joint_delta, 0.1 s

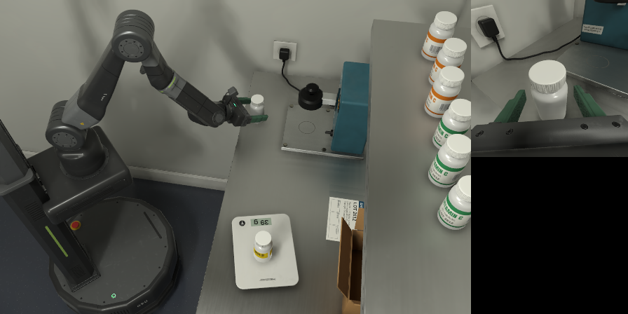R joints 33 45 97 133 34 30, 634 -216 47, 90 -10 -42, -12 -99 0, 78. Torso joints 469. Camera -26 -1118 1278, 32 51 -80, 83 -56 -3

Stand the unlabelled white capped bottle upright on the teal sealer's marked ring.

R496511486504497500500
